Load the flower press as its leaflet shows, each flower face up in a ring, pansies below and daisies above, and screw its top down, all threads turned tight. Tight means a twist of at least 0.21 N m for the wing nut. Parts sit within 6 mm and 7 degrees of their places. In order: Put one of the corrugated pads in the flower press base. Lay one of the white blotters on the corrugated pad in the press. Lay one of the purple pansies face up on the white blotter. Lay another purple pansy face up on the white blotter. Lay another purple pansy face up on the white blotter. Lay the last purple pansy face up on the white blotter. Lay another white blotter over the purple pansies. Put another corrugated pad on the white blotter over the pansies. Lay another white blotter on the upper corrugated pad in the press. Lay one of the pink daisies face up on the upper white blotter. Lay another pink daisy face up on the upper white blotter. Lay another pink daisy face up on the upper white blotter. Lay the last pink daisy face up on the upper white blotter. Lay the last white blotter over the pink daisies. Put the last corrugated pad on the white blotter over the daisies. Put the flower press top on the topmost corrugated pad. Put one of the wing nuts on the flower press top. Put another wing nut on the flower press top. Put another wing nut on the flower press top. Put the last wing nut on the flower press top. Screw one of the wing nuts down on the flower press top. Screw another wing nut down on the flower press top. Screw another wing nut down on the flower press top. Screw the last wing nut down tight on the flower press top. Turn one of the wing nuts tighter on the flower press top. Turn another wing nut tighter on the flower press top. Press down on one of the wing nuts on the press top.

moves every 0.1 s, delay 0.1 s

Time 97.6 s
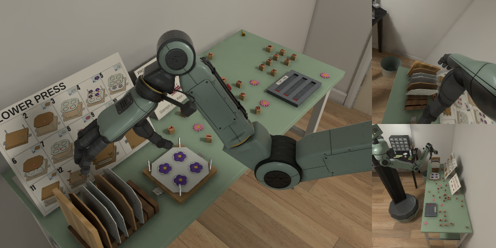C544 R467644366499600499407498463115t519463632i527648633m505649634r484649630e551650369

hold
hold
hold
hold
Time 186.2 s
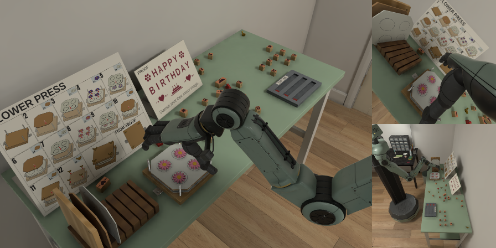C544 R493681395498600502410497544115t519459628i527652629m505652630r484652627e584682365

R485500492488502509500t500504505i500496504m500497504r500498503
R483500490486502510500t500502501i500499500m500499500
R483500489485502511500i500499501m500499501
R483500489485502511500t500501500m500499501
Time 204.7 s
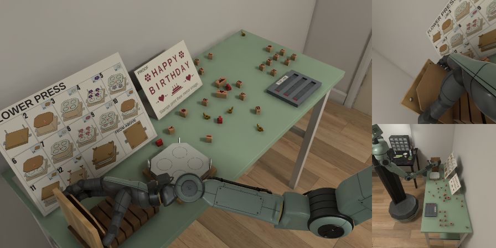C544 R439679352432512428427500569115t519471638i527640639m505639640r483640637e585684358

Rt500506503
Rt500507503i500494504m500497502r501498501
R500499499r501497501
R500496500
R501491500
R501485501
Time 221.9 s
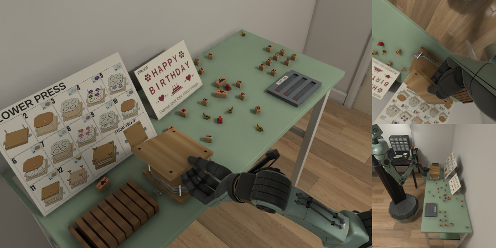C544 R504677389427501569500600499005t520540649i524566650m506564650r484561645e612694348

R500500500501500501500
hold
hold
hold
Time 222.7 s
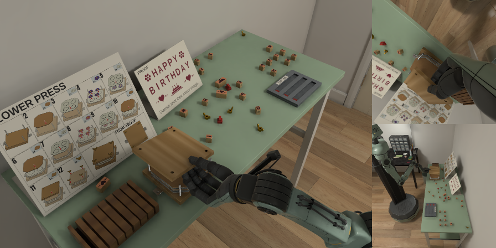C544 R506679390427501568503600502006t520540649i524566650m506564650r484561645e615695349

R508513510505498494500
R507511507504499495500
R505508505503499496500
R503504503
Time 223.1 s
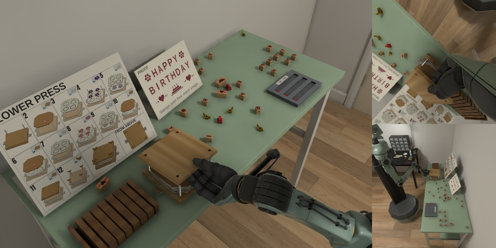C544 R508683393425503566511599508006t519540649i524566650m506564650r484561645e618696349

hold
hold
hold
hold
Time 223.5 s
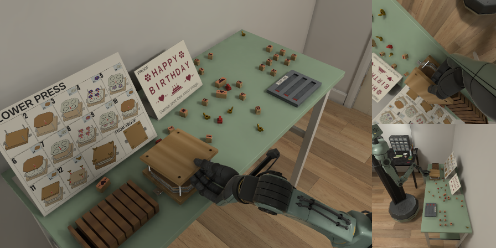C544 R509684394425503566513599509006t519540649i524566650m506564650r484561645e619696349

R500502500501501501500
R500504500
R500504500501501501500
R500502500
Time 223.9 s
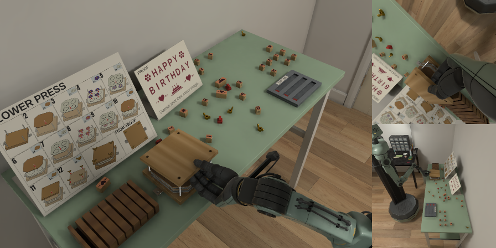C544 R509686394426502567512599510006t519540649i524566650m506564650r484561645e620696349

R500502500
R500502501
R500501500
R500500499
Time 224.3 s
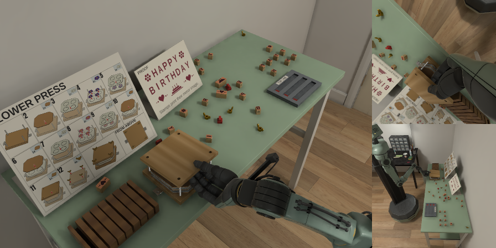C544 R509687394426502567512599510006t519540649i524566650m506564650r484561645e620696349

R501501499
R502501500
R501501501
R500501501
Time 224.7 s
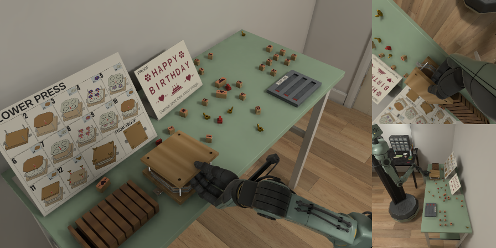C544 R509687394426502567512599510006t519540649i524566650m506564650r484561645e621696349

R500502500
R500502500t498532487i502479491m500489494r500499500
R500502500
R500503500
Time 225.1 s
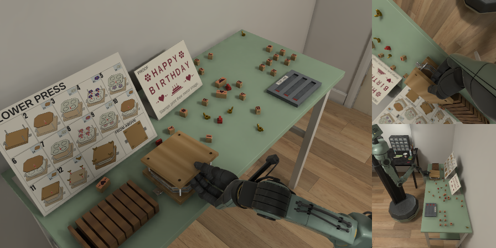C544 R509688394426502567512599510006t519540649i529565650m504564650r483562646e621696349

R500503500i498485493m501490494r501497499
R500503500t499534486i497487494m502491495
R500502501
Ri497485494
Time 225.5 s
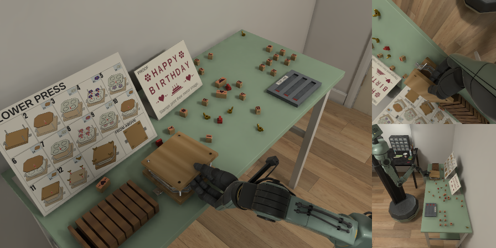C544 R509689394426502567512599510006t518539649i529565650m505563649r484562646e622696349

R500501501
hold
Rt500534486i499483493m500490495
hold
hold
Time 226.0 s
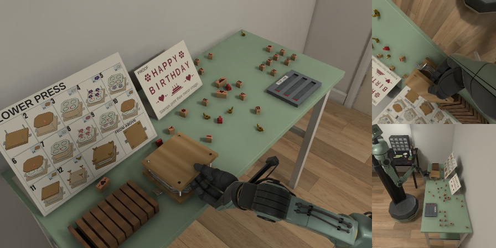C544 R509689394426502567512599510006t518539649i527565650m505563649r484562646e622696349

R499499500498500501500t500518495i500491497m501495498r500499499
R499498500497500503500t499500500i499500500m501500500r500501500
R500497499496500504500t500499500i500501500m501501500
R501496499496500505500r500501500
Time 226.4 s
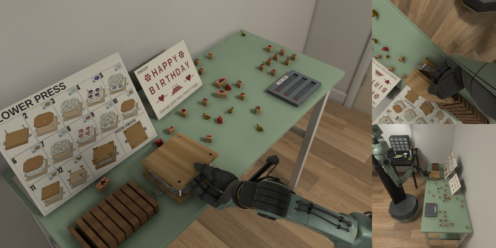C544 R509689394426503567510599507007t518538649i527566650m505564650r484562646e622696349

R502497498496500504500t500500499i500501499m500501499r500501500
R503498497497500504500r500502500
R504500497498500503500t500496499i500505499m500505499r500505500
R504502497t501497500i500506501m500509500r500510500
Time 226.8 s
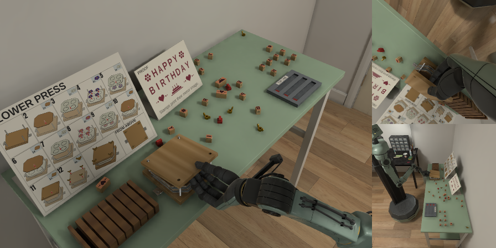C544 R510688393426502567504600501011t518537649i527568649m505566649r484564646e623696349

R503502497t501499500i500505501m501509500r501509499
R502503497t501503500m501507500r501509499
R502503497t501504500m500501501r500503499
R503503498m500498501r499500500
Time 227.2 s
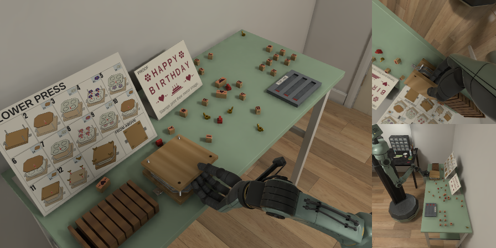C544 R511689392426502567503600500020t519536649i527574650m506576649r484576645e626697349

R503502498i500500499
R504501497t500501500m500498500
R506499495i501499499
R507495493
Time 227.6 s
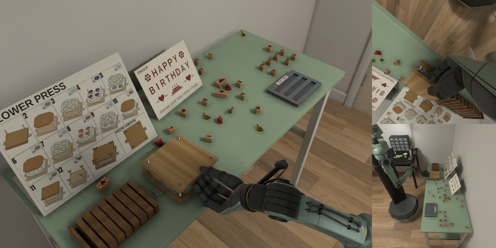C544 R513690391426502567503600500017t519538649i527574650m506574650r483575645e627697349

R509487491
R509481491i500500501
R506484495499500500500
R503489498
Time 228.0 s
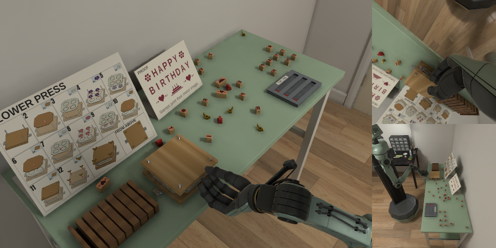C544 R517684387426502567503600500016t519538649i528574650m505574650r483575645e628697349

hold
hold
hold
hold
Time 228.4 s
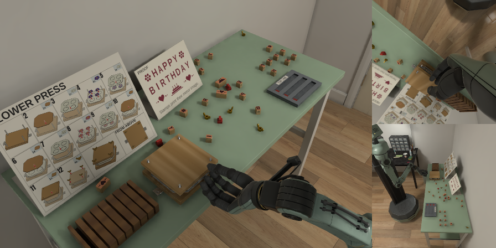C544 R517682387426503567503600500016t519538649i528574650m505574650r483575645e627697349

Rt500495501i499507501m500496497r500499500
Rt500480503i497524503m501484482r501487491
Rt500463502i495537502m502477460r502476471
R500499499t500458499i494538498m502483449r503474447
Rt501467496i495529495r502486449
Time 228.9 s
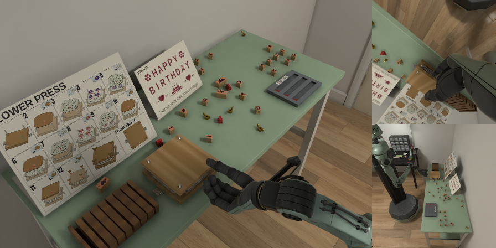C544 R517682387426503567503600500056t519505651i523609653m507551611r486550616e627697348

R500500500m501500482r501499465
Rt500492498m500500494r500502486
Ri499502499m500501495r500501495
Rm500502496r500500498
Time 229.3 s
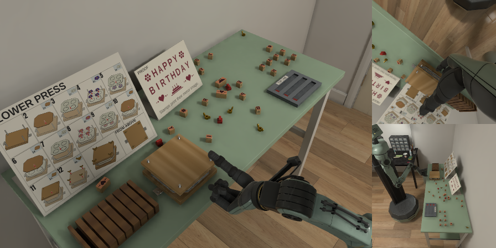C544 R517682387426502567503600500081t520487648i520625649m508551593r486548581e627697348

hold
hold
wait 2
R503497503498503503500t500505501i500495501
R506494507496506505500t500509501i500490502
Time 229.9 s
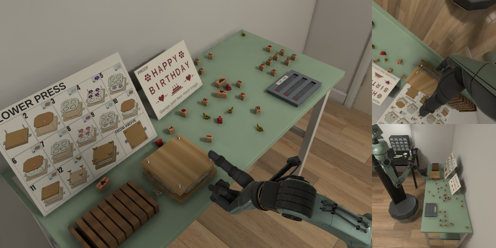C544 R517682387426502567502600499083t519487647i520625648m508553589r486548580e627697349

R509492511494510508500t500511501i500487502
R511490513492512510500t500511501i500488501
R512490514491513510500t500511500i500489500
R513491514491513510500t500511500i500490499
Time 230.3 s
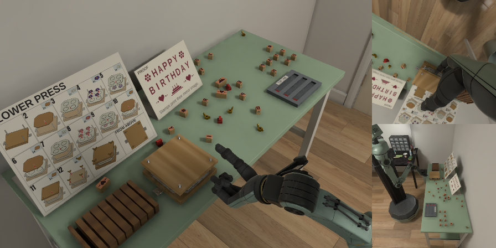C544 R521679391435501576491599491065t520498649i520612650m508553589r486548580e627697349

R512491514492513510500t500510498i500489493
R512491515492513510500t500509494i501489488
R511492515491513511500t501510487i502490484
R511493516492514511500t502511482i502491487
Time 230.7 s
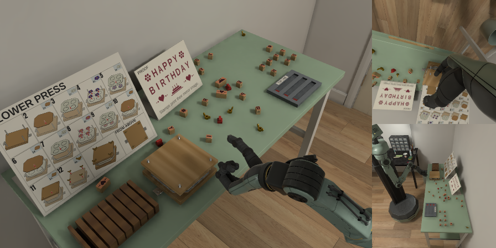C544 R527675398451503587473594481044t520512647i520596644m508553589r486548580e626696349

R511493517492514510500t502508485i502491492
R510493517492513510500t501508492i501490497
R509494517492513511500t501509497i501494499
R509494518492514511500t500506500i500500499
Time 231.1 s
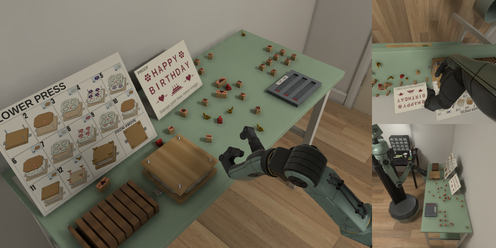C544 R533672406469509595454586477026t522523629i522585631m508553589r486548580e623696350

R509495518493514510500t500502499i501497498m500500499r500500499
R509496518493513510500t499494500i500498500m500499500r501500500
R508496519492513511500t500497500m500500501r501500500
R508495520492513511500t500502500m500500501r500500501
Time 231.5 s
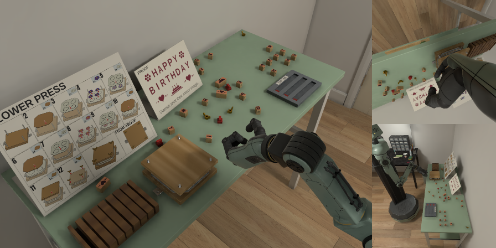C544 R537670414487517598436574479020t522528628i523581629m508553589r487548579e620696352

R509496520493514510500r499500500
R508497519493514510500t500505500
R508497519493513511500t501503499i501497499m500500499
R508496520493513511500t501508498i502491497m500500496r500500497
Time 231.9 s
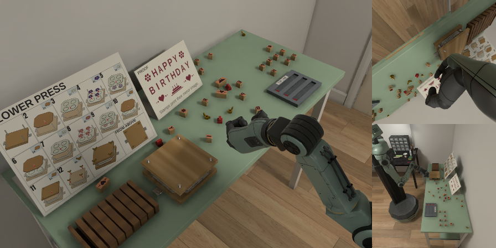C544 R542669424506529596420558487017t522530629i523580630m508552590r486548580e614695356

R509496521493513510500t500501500i500500501m500500499r501500500
R508497520493513510500t500500501i499503501m500500501r500500501
R508497520493514511500
R509497521493514511500
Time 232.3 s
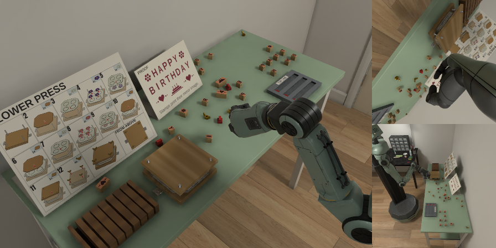C544 R546668433519541589410543499014t522533628i523579630m508552589r487548580e610693361

R509497521492513511500
R509497521492513511500
R508497521493514510500
R509497521493514510500
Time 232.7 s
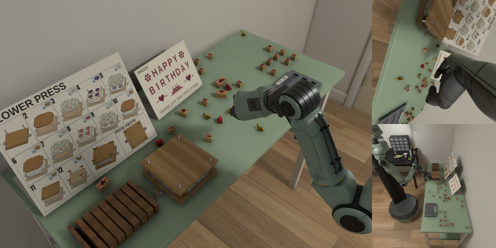C544 R550668441527554580405530512015t522533629i523580630m508552589r486548580e607692366

R509497521493513511500
R509497521493513511500
R510497521493514511500
R510497521494513511500
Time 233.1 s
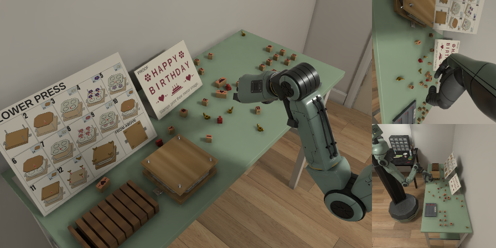C544 R555667449533567566406517529015t522533629i523580630m508552589r486548580e604689374

R510497521493513510500
R510497521493514510500
R510497522493514511500
R510497522493513511500
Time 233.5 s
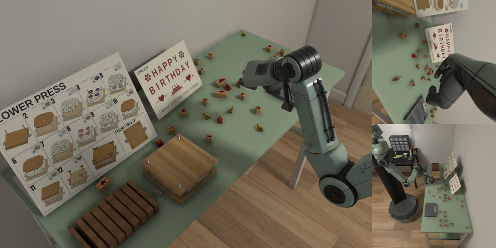C544 R559666458534579551412507547015t522533629i523580630m508552589r486548580e603686382

R511497521493513510500
R511498521494514510500
R511498521494514511500
R512498521493513511500
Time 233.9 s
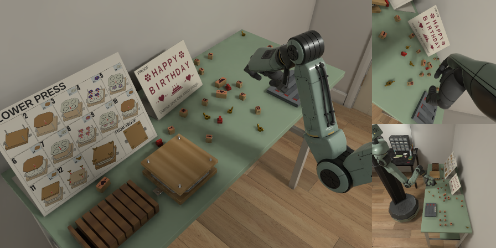C544 R564666468528590534425499566015t522533629i523580630m508552589r486548580e603682393

R512497521493513511500
R511497521493513511500
R511497522493514511500
R512498521493514510500
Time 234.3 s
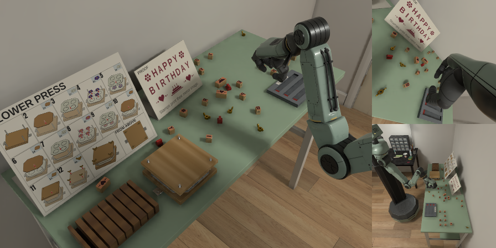C544 R568665476519596520439496579015t522533629i523580630m508552589r486548580e605679399

R512498521493513510500
R512498520494513510500
R510498517495512509500
R508499513496509508500
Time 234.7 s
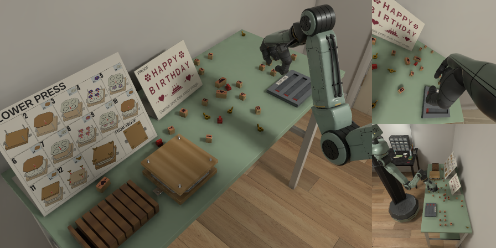C544 R573664485505600505459497591015t522533629i523580630m508552589r486548580e609674408

R505499508498505504500
R502500502499502501500
hold
hold
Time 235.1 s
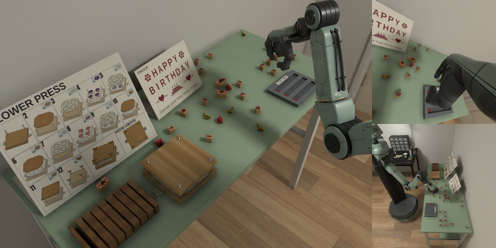C544 R574664488499600501466499594015t522533629i523580630m508552589r486548580e610673410

R500499500
R500495500e500495499
R500487500e500487499
R500480500e500481500
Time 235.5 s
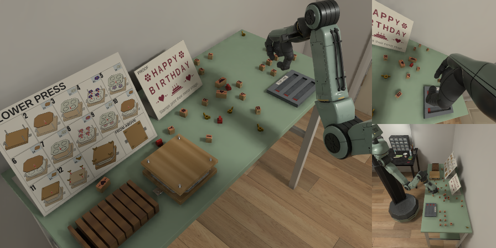C544 R574663488500600501466499594015t522533629i523580630m508552589r486548580e610672410

R500477500e500479501
R500480500e500480499
R500486500e501485498
hold
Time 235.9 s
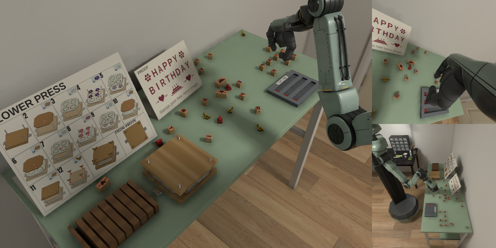C544 R574654488500600501466498594015t522533629i523580630m508552589r486548580e610663410

hold
hold
hold
hold
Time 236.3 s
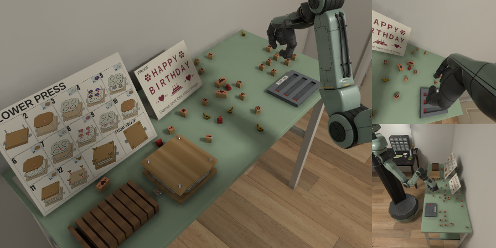C544 R574653488500600501466499594015t522533629i523580630m508552589r486548580e610662409

B500500499
B500500491
B500500478
B500500464
R502499500 B500500454
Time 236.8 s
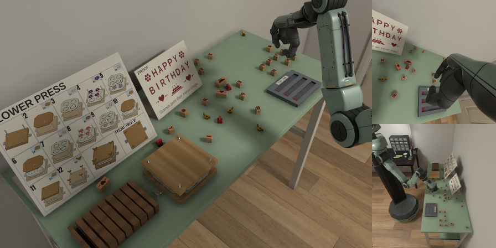C544 R579653490500600502468499595015t522533629i523580630m508552589r486548580e613662410

R502499500 B500500448
B500500445
B500500448
B500500455
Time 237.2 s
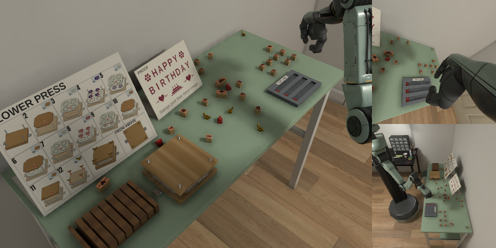C544 R605653496500600501483499599015t522533629i523580630m508552589r486548580e625662412

R500500500 B500500465
B500500479
R499500500 B501500492
R498500500 B506500500
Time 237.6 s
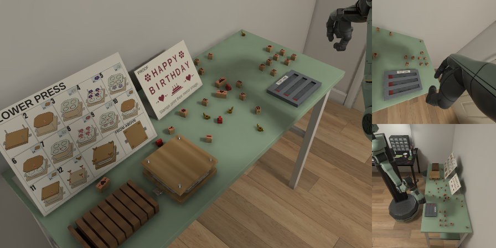C544 R624653498500600501494499600015t522533629i523580630m508552589r486548580e635662413

B514500501
B523500501
B531500501
B538500501
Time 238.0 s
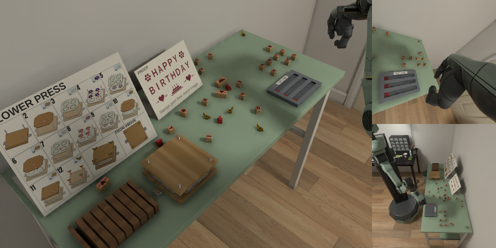C544 R625652505500600502494498600015t522533629i523580630m508552589r486548580e638662422

B545500500
B551500500
B555500500
B558500500
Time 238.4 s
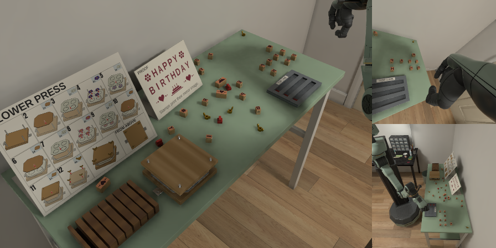C544 R632652525500600502494498600015t522533629i523580630m508552589r486548580e645662442

B560500500
B561500500
B560500500
B558500500
